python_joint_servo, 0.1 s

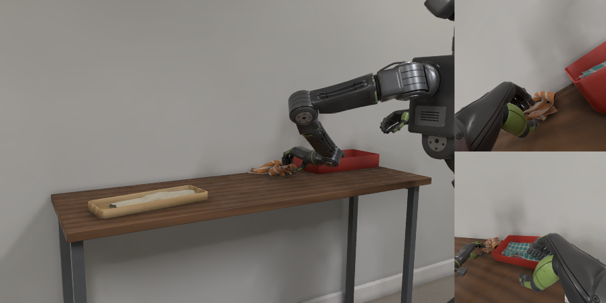R joints 46 76 -63 129 49 -22 83, 430 -148 189, 9 76 -64, 99 0 13, 45, tips 15 17 124, 21 77 126, 4 77 125, -13 78 121, -27 79 110. L joints 72 47 -122 104 -26 -78 128, 556 258 42, 68 13 -72, -71 -15 -69, 28, tips 15 -25 124, 21 -68 125, 4 -68 125, -12 -69 121, -27 -71 109. Torso joints 405. Base. Camera -851 1285 376, 88 -45 -16, -46 -89 0
right.servo_j([0.807, 1.323, -1.093, 2.258, 0.858, -0.388, 1.451])
right.gripper.move(0.045)
right.move_thumb(0.015, 0.017, 0.124)
right.move_index(0.021, 0.077, 0.126)
right.move_middle(0.004, 0.077, 0.125)
right.move_ring(-0.013, 0.078, 0.121)
right.move_little(-0.027, 0.079, 0.110)
left.servo_j([1.259, 0.812, -2.129, 1.812, -0.449, -1.363, 2.234])
left.gripper.move(0.028)
left.move_thumb(0.015, -0.025, 0.124)
left.move_index(0.021, -0.068, 0.125)
left.move_middle(0.004, -0.068, 0.125)
left.move_ring(-0.012, -0.069, 0.121)
left.move_little(-0.027, -0.071, 0.109)
torso.move(0.405)
base.move(0.000, 0.000, 0.000)

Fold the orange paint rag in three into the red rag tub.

right.servo_j([0.808, 1.323, -1.092, 2.259, 0.859, -0.388, 1.451])
left.servo_j([1.266, 0.789, -2.151, 1.771, -0.452, -1.348, 2.257])
